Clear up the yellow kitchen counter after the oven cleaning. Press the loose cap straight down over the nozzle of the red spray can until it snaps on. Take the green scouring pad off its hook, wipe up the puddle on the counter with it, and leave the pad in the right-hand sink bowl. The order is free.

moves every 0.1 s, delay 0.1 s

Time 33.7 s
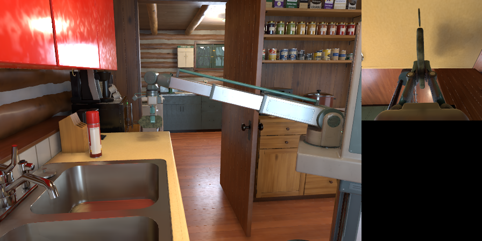C512 R462563555498600503485496599011e488512553

R487504427506486505500
R487504426506486505500
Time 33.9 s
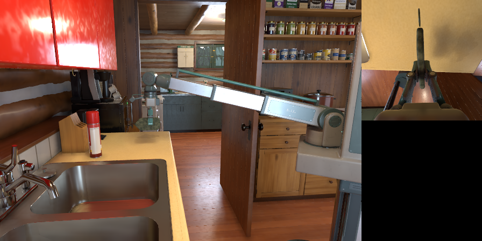C512 R460564541495600507475491597011e487513535

R487504426506485505500
R487503426506485505500
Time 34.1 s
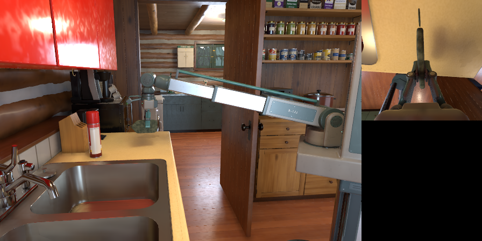C512 R458565532492599510470488595011e487513529

R486502426506484505500
R485501427506484505500
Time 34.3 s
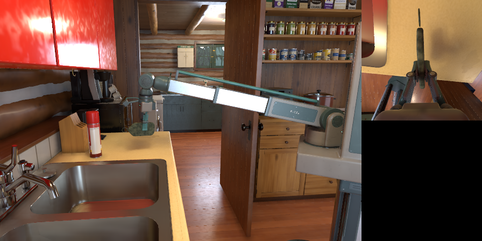C512 R455565517488598513460483590011e486515512

R485501427507483505500
R484501427507483505500
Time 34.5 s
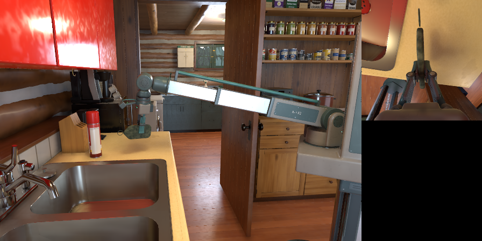C512 R452565506484597515453479586011e486515500

R484502427507483506500
R483505427507483506500
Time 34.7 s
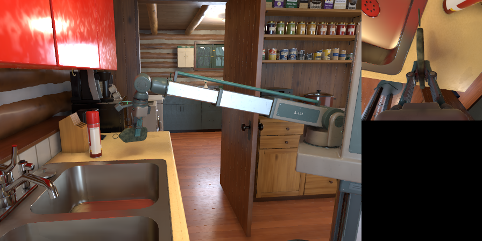C512 R450566497481597517447475581011e485516494

R482510428508482506500
R480519431508482506500
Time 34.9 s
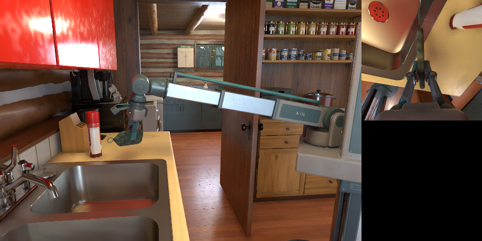C512 R447566486476595519441470575011e485517483

R480529435507483506500
R479539441507484505500
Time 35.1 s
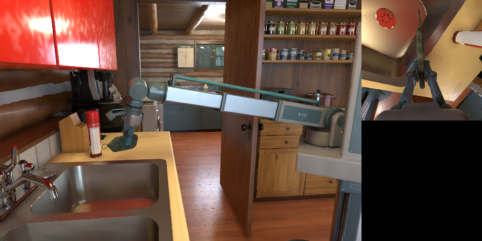C512 R444569475471593521435465567011e484519472

R479546446506484505500
R479552451506485504500
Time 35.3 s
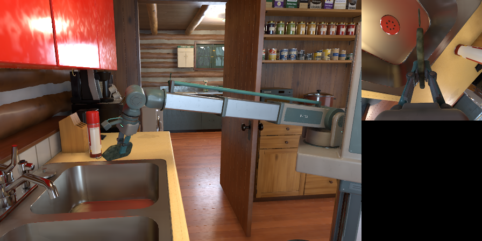C512 R440576465466592522430460560011e483525462

R480556456506486504500
R483561463505488504500
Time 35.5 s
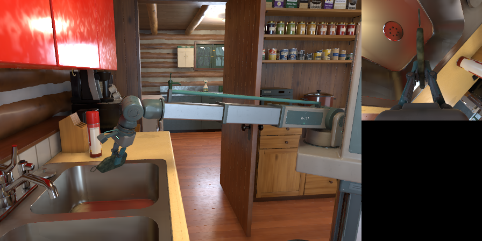C512 R437584457463590522426457552011e482533455

R486566471504489504500
R491570481503491503500
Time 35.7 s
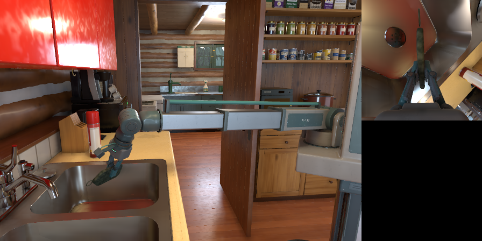C512 R434594451459589522424454546011e480542449

R495571490503493502500
R498565496502495502500
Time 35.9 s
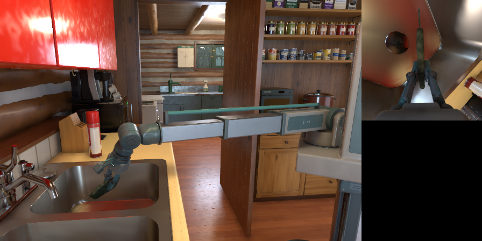C512 R432608448456587522422451540011e480558445

R500557499
R501544500
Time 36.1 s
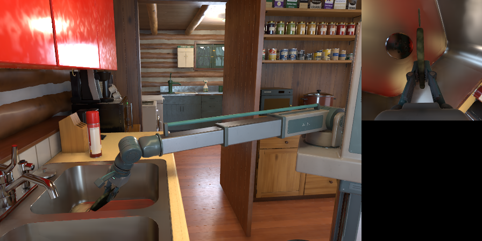C512 R432618448455587522422450538011e481567445

R501532500500499500500
R500520500
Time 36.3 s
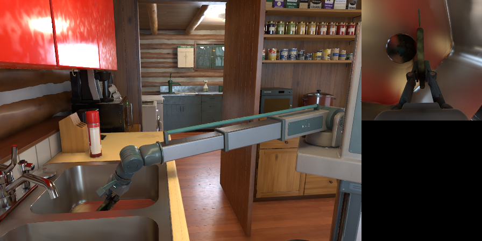C512 R432624448455587521422450537011e481573445

hold
hold
